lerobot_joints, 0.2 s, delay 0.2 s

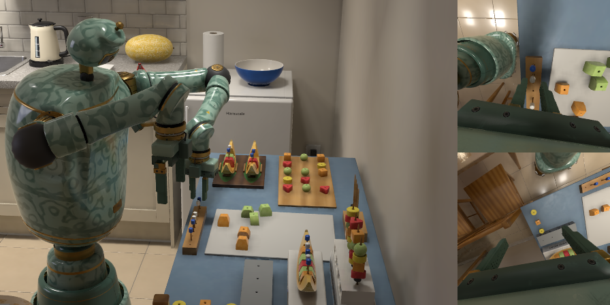R joints 137 61 -106 102 157 -130 87, 454 -344 1130, 0 0 -100, 0 100 0, 110. L joints 105 36 -111 127 108 -86 25, 368 127 883, -1 -1 -100, 100 -3 -1, 26. Torso joints 285. Base. Camera 901 -1559 1721, -23 90 -37, 97 25 1
{"right_j1.pos": 136.6, "right_j2.pos": 61.4, "right_j3.pos": -105.7, "right_j4.pos": 101.6, "right_j5.pos": 157.2, "right_j6.pos": -129.7, "right_j7.pos": 86.9, "right_grip.pos": 100, "left_j1.pos": 105.2, "left_j2.pos": 36.1, "left_j3.pos": -111.3, "left_j4.pos": 127.3, "left_j5.pos": 108.0, "left_j6.pos": -86.3, "left_j7.pos": 24.8, "left_grip.pos": 24, "t1.pos": 284.8, "forward.pos": 0.0, "left.pos": 0.0, "turn_left.pos": 0.0}

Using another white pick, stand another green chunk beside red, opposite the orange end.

{"right_j1.pos": 136.6, "right_j2.pos": 61.4, "right_j3.pos": -105.7, "right_j4.pos": 101.6, "right_j5.pos": 157.2, "right_j6.pos": -129.7, "right_j7.pos": 86.9, "right_grip.pos": 100, "left_j1.pos": 102.1, "left_j2.pos": 36.4, "left_j3.pos": -112.1, "left_j4.pos": 126.3, "left_j5.pos": 103.9, "left_j6.pos": -84.8, "left_j7.pos": 24.2, "left_grip.pos": 23, "t1.pos": 284.7, "forward.pos": 0.0, "left.pos": 0.0, "turn_left.pos": 0.0}
